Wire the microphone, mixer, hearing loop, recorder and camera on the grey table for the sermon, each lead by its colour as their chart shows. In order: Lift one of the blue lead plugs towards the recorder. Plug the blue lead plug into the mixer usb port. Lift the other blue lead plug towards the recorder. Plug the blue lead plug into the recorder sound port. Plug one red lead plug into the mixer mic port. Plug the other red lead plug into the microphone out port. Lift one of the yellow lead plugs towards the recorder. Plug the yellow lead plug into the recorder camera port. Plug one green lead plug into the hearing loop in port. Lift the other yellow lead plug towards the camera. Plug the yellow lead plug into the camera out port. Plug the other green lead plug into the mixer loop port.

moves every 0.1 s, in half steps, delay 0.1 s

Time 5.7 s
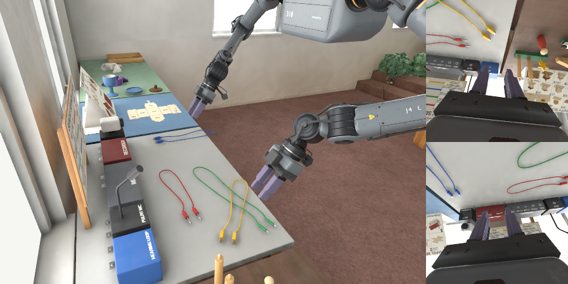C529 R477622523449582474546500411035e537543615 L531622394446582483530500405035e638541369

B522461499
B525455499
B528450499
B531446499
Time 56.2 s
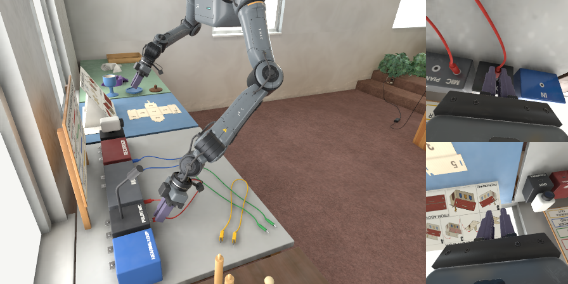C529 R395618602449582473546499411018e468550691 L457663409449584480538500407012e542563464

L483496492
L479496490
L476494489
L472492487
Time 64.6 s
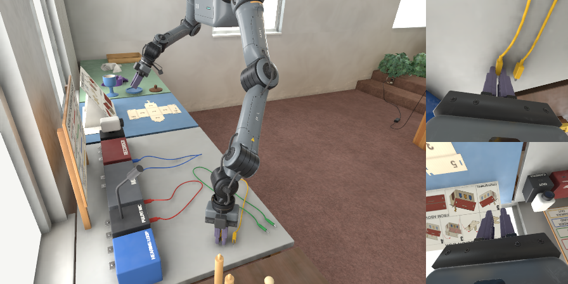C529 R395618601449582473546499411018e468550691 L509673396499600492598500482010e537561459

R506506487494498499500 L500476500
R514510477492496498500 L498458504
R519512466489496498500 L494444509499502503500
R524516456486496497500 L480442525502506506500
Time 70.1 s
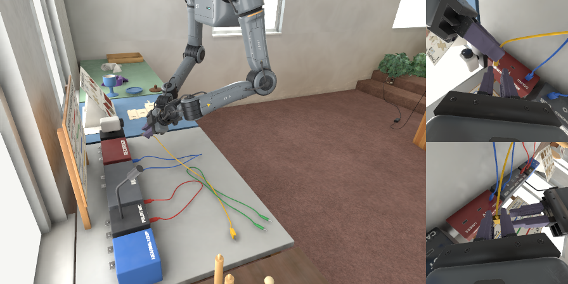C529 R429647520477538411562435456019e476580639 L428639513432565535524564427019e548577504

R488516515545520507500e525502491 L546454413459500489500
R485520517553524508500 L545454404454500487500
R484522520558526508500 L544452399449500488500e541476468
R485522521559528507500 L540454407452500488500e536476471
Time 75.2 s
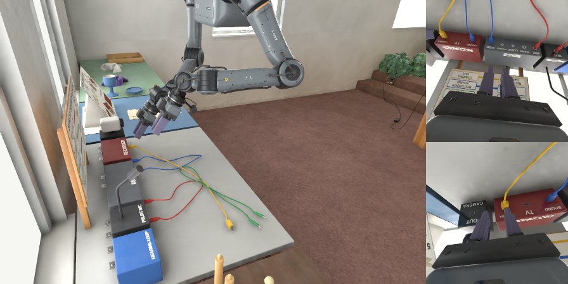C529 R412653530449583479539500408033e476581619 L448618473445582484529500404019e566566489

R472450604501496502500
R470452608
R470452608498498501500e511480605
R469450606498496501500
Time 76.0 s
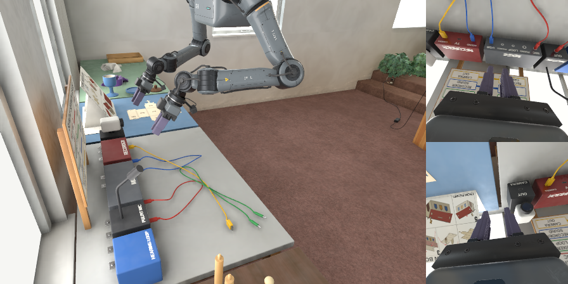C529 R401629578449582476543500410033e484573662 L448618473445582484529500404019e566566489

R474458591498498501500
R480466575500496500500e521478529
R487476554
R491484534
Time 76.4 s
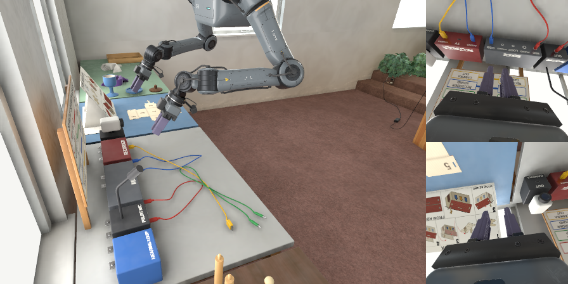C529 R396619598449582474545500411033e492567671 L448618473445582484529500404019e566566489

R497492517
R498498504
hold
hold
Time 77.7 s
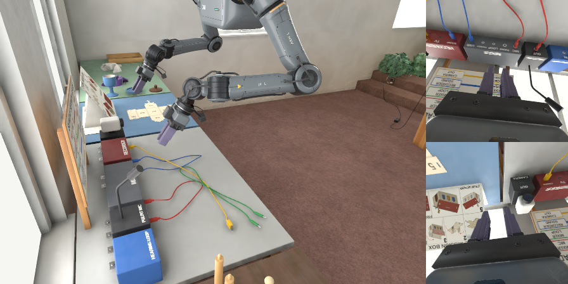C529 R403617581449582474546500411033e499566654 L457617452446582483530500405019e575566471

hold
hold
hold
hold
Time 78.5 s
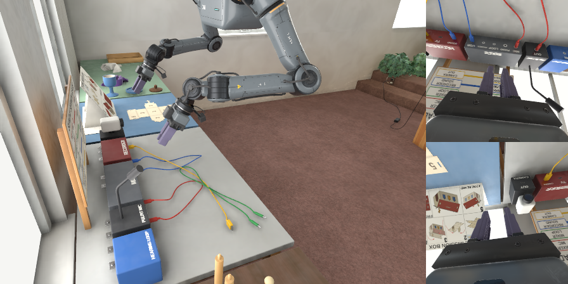C529 R403617583449582474546500411033e499566654 L456618454446582483530500405019e575566471

L540520481500468500500
L555528471500456500500
L572534465502444499500
L584538460500436500500
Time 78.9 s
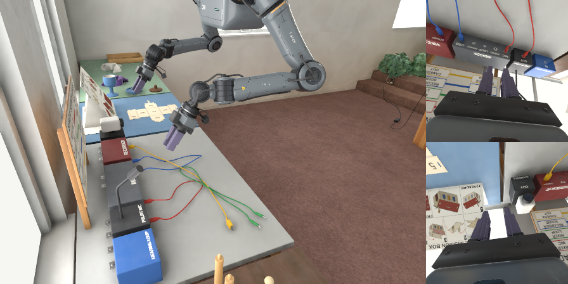C529 R403617583449582474546500411033e499566654 L464621449451582472551501414026e580564476

L590542458500432500500
L592542459500430500500
L591542460499430498500
L592542461501430497500e476520537
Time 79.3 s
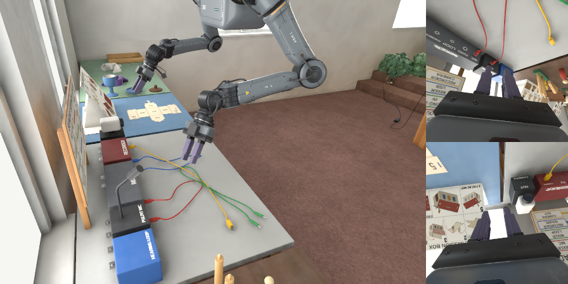C529 R403617583449582474546500411033e499566654 L483630440470583453586502448026e583563485

L592542461502430499500e472522535
L593542463499430498500e467524534
L592542466499430498500e460524531
L591540467502430499500e458524523
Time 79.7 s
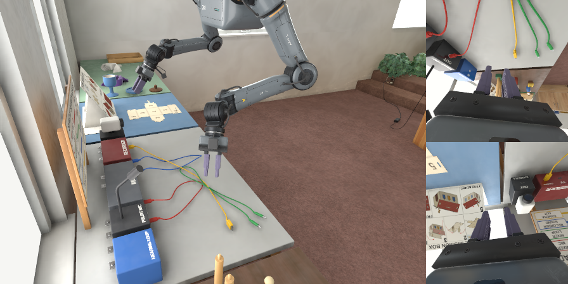C529 R403617583449582474546500411033e499566654 L503639432498583445600501498026e578568493

L591542467502430499500e456524517
L587544469502434499500
L577548471502442499500
L566552473499454498500
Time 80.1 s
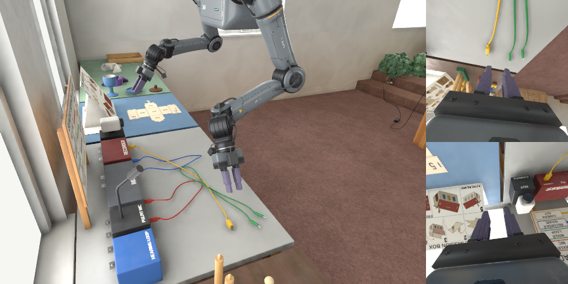C529 R403617583449582474546500411033e499566654 L522648425525584452588501547026e569572498

L550554477499470498500
L534550483500482500500
L518538488
L509526492500498500500
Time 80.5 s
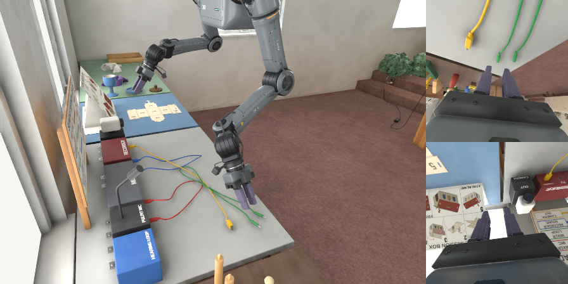C529 R403617583449582474546500411033e499566654 L534660420537584460573500568026e561576499

L504514495
hold
hold
hold
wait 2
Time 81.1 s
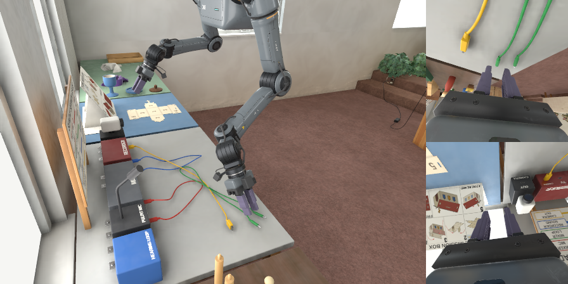C529 R403617583449582474546500411033e499566654 L535663419538584460573500569026e559576499

L498500501
hold
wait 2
L502504499
L505512497
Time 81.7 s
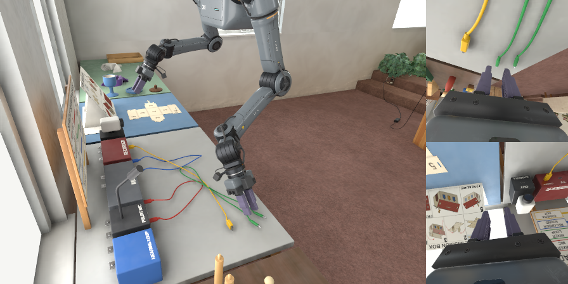C529 R403617583449582474546500411033e499566654 L535664419538584460573500569026e559576499

L507522493
L509528492
L507528493
L506526494
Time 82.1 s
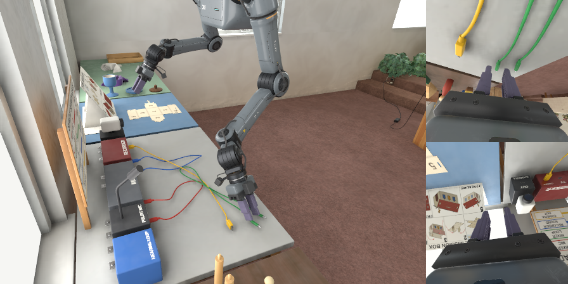C529 R403617583449582474546500411033e499566654 L536668417538584460573500569026e557577499

L504518495
L503512498
hold
hold
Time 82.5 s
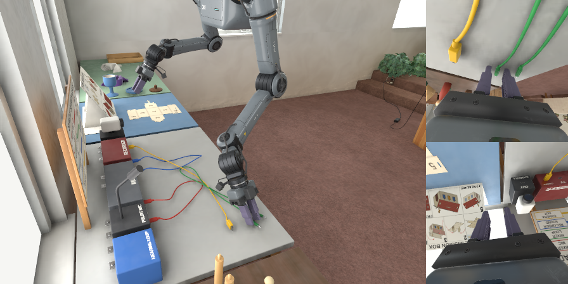C529 R403617583449582474546500411033e499566654 L537672416538584460573500569026e555578498

L500500500500500500474
hold
hold
hold
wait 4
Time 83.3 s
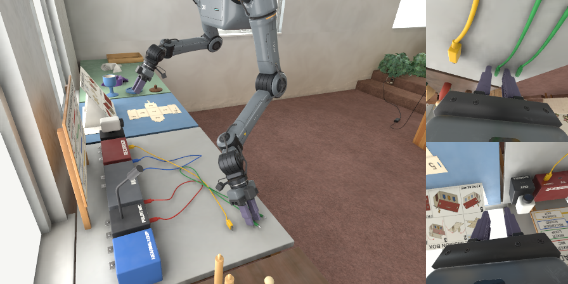C529 R403617583449582474546500411033e499566654 L537672416538584460573500569019e555578498

hold
hold
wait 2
L500488500
L500474500
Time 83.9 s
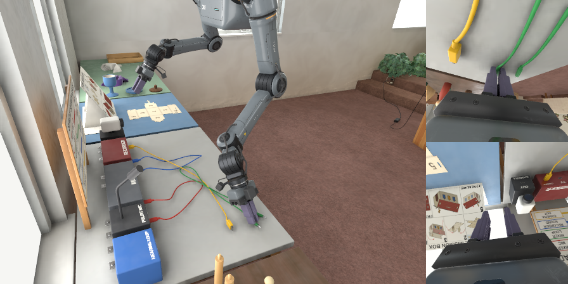C529 R403617583449582474546500411033e499566654 L537672416538584460573500569008e555578498

L499458498500502500500e527492501
L495448496500506500500e535488499
L485444488500516500500e536488496
L472450480500528500500e536486493
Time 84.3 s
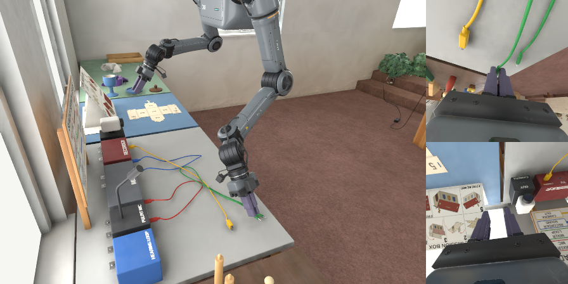C529 R403617583449582474546500411033e499566654 L536662416536584459575500566008e561576499

L459464470500542500500
L447478463500554500500
L438490459500560500500
L435494459500564500500
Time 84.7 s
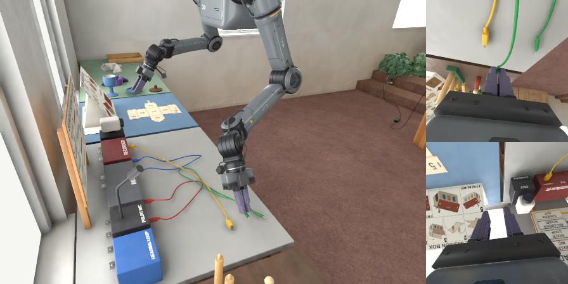C529 R403617583449582474546500411033e499566654 L526655409520584449593500537008e568573497

L432494458501568502500
L433496460501568502500
L433496460499568503500e519490452
L432496461499568503500e514488438
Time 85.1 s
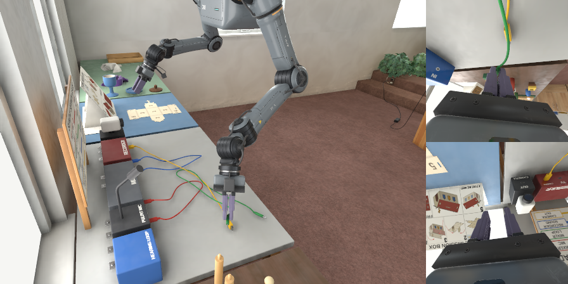C529 R403617583449582474546500411033e499566654 L511654400494584445599499487008e571571491

L434494464501566502500
L434494464503566501500
L434496464503568501500
L434496464501566502500
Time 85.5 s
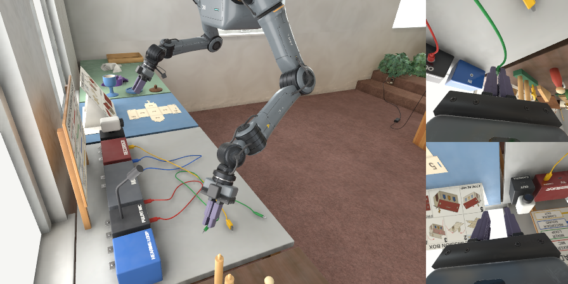C529 R403617583449582474546500411033e499566654 L497653392468584456581499441008e572569476

L436502468501562502500
L438508471500554500500
L443518471500542500500
L446528473502530499500
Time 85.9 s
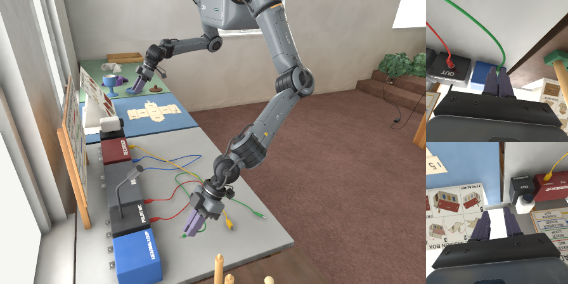C529 R403617583449582474546500411033e499566654 L484654386453583472551500414008e565565457

L454532480502516499500
L463530484500506500500
L476522489
L486512493
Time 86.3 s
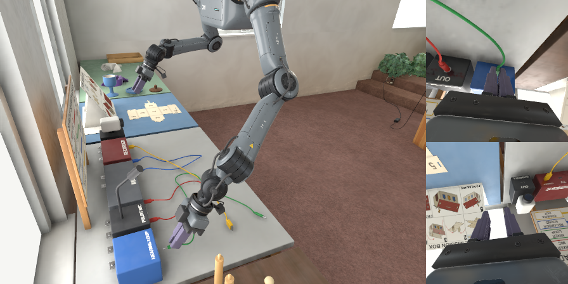C529 R403617583449582474546500411033e499566654 L473661381449584480538500407008e550565447

L493506497
hold
hold
hold
hold
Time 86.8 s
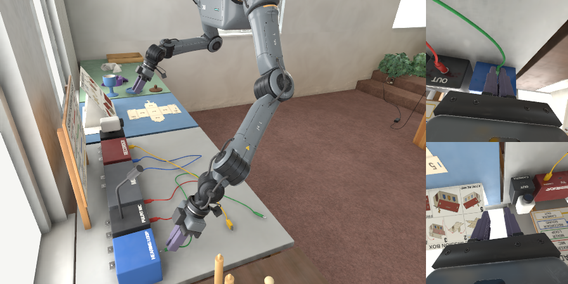C529 R403617583449582474546500411033e499566654 L472662381449584479538500407008e546565446

L496500498
L493500497
L490500495
L490500495
L488498496
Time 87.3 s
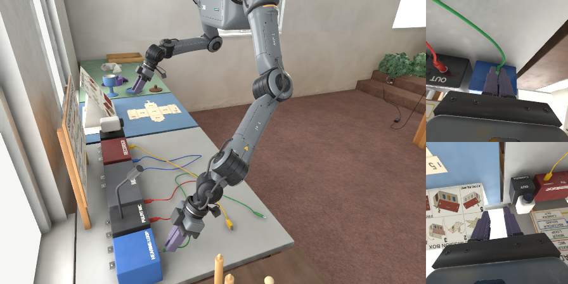C529 R403617583449582474546500411033e499566654 L471662380449584479538500407008e545565446

L489498498
L490498495
L487496494
L483496492
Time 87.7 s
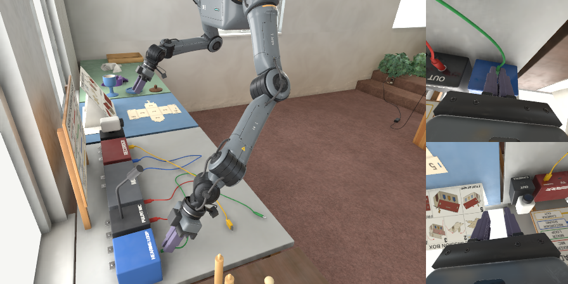C529 R403617583449582474546500411033e499566654 L469662380450584479538500407008e543565445

L480494491
L482492490
L479492490
L475490488
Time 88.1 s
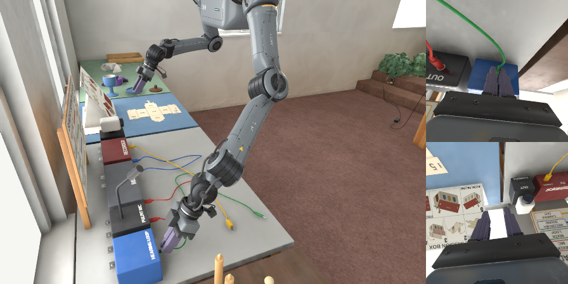C529 R403618583449582474546500411033e499566654 L468662379451585480538500407008e541564444

L472490487
L472490487
hold
hold
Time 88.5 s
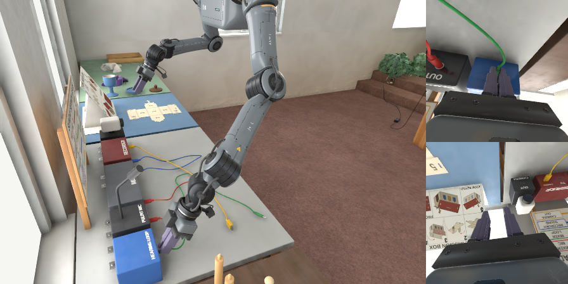C529 R403618583449582474546500411033e499566654 L467662379452585480538500407008e539564444

hold
L490494495
L496498498497500507514
L499498498
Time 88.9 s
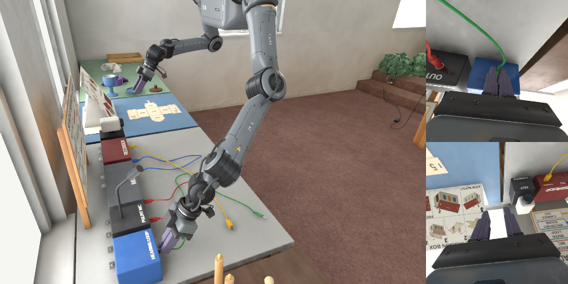C529 R403617583449582474546500411033e499566654 L467662379451585480538500407008e539564444

hold
hold
hold
hold
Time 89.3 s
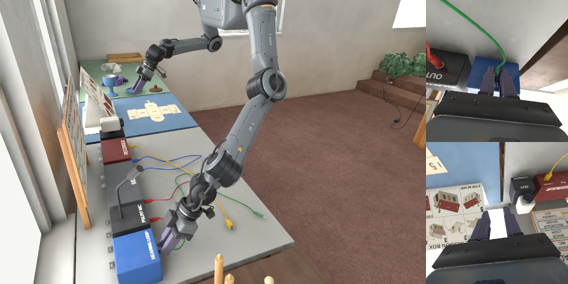C529 R403617583449582474546500411033e499566654 L466662378449584479538500407022e540564444

hold
hold
hold
L504492502
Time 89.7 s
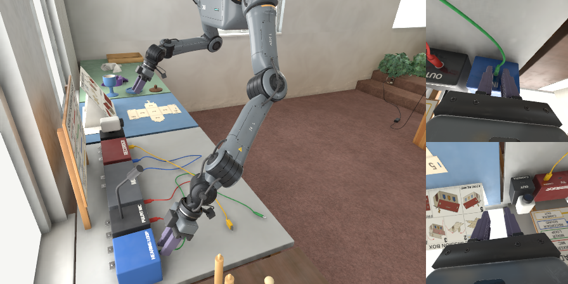C529 R403617583449582474546500411033e499566654 L467662378449583479538500407022e540564444

L510480505500498500500
L520468509502496499500
L528462513503490498505
L538464518508480497500
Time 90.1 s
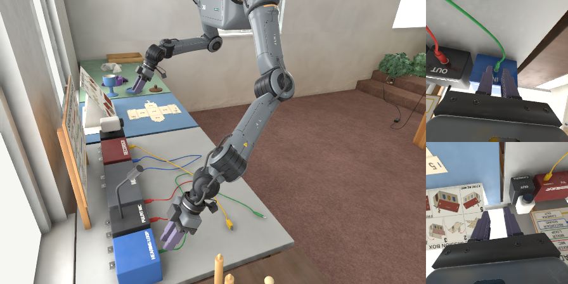C529 R403617583449582474546500411033e499566654 L470657380450584479540501408022e546564446

L548472526512468497500
L555484533516454495500
L560496537517444494500
L561502539519440492500
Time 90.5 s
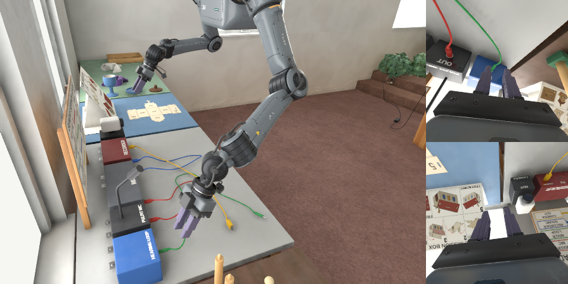C529 R403617583449582474546500411033e499566654 L481651386460588474565507424027e559566454

L562504541521438491500
L562504541521438491500
L562506541521438491500
L562506541521436491500
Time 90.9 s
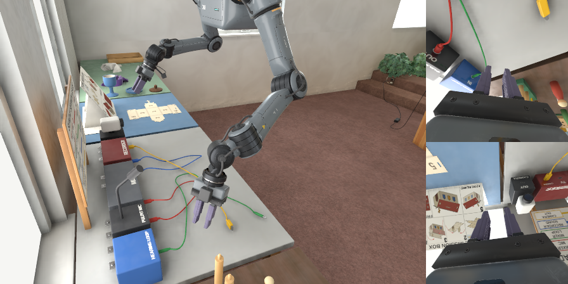C529 R403617583449582474546500411033e499566654 L495652395479594473592511463027e563570467

L562506543521436491500
L560506544521438491500
L560508544521440491500
L550516537517448494500
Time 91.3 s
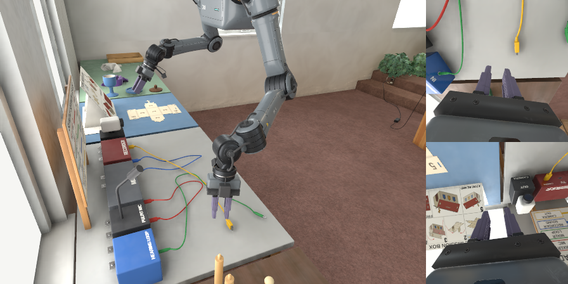C529 R403617583449582474546500411033e499566654 L509653404496598482599506512027e560575480

L539530530514458496500
L528538520509470496500
L517540511508482497500
L507534503
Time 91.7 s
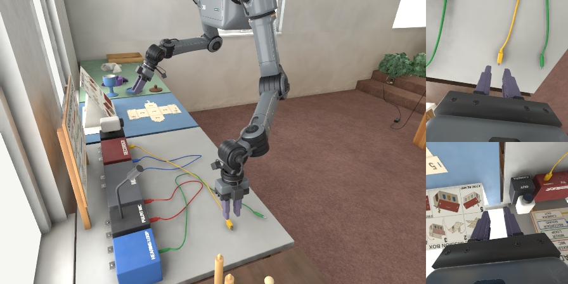C529 R403617583449582474546500411033e499566654 L517660410503600491592501540027e555577487

L502526499
hold
L500504500
hold
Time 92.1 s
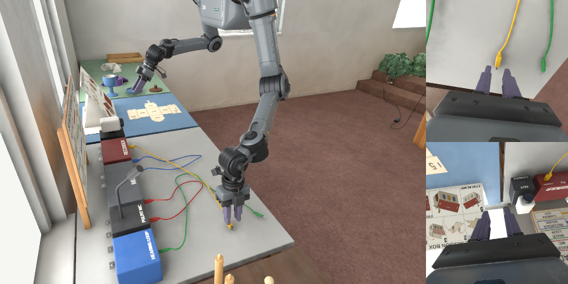C529 R403617583449582474546500411033e499566654 L518664410503600493591500541027e555577485

hold
L500506500
L502514499
L502522499
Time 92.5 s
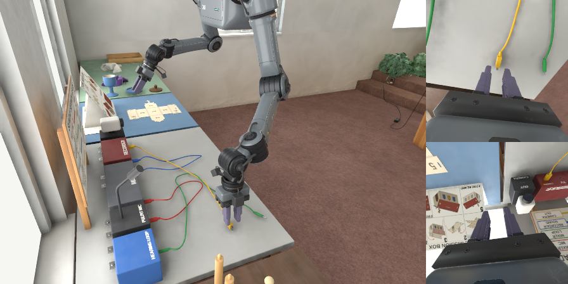C529 R403617583449582474546500411033e499566654 L518665409503600492591500541027e555577485

L501526497e508494483
L499528498
L501526497
L500520500
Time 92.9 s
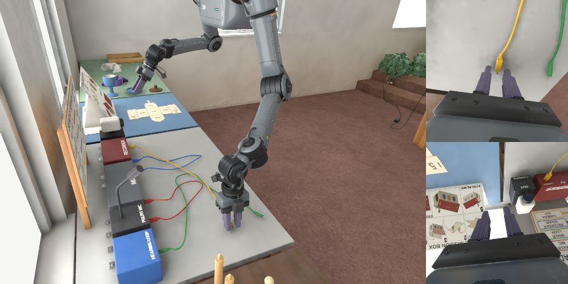C529 R403617583449582474546500411033e499566654 L518671409504600493591500541027e556576481

L501512502
hold
hold
L500500500499500498473
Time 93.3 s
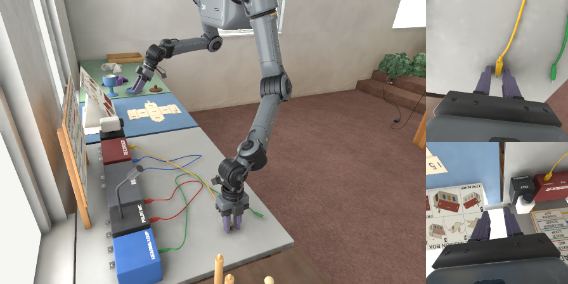C529 R403617583449582474546500411033e499566654 L518673409503600492591500541027e556576480

hold
hold
hold
hold
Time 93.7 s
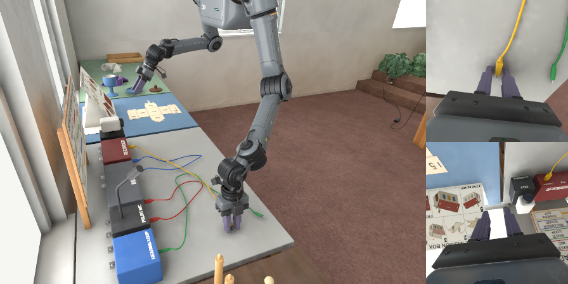C529 R403617583449582474546500411033e499566654 L518673409504600492591500541024e556576480

hold
hold
hold
R505502492497500499505 L499488498
R508506483494498499500 L500474500
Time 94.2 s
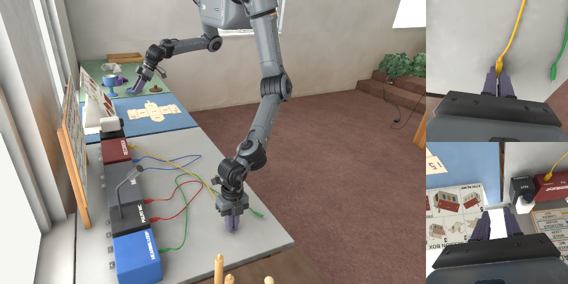C529 R403617583449582474546500411033e499566654 L518673409504600492591499541010e556576480

R516512470492496498500 L499458503499502503500
R523516459486494497500 L491446508501504504500
R529518450482494495500 L475442524500510507500
R531520441481492496500 L456446538498518511500
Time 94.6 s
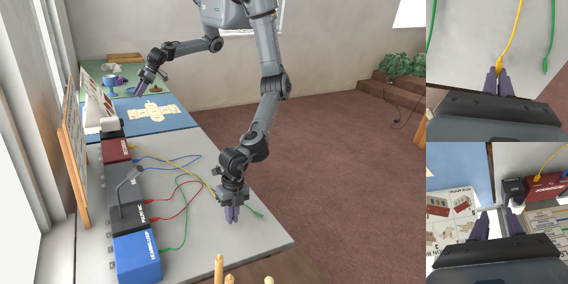C529 R407620575452580465549492413038e501567652 L517663410501600492592502539010e556577485

R533522438481492496500 L437462560498528518500
R534522439481492496500 L421476576496536524500e507498551
R534520439479492497500 L408484586496542527500e518494546
R534520439478492495500 L404486591497544528500e516494542
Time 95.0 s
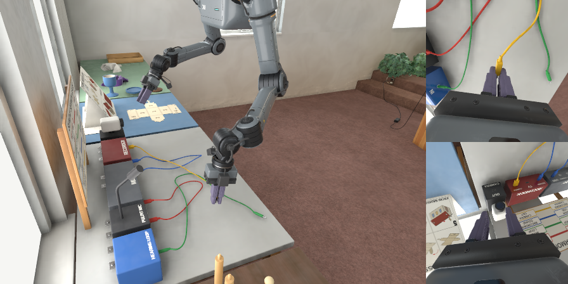C529 R414625562457576451554478419038e504569647 L502655424485598490597516517010e556577496

R534522439480492494500 L404488594495542529500
R533520438481492496500 L404488594495542529500
R534520439481492496500 L404486594497544528500
R534520439480492494500 L405486593497544528500
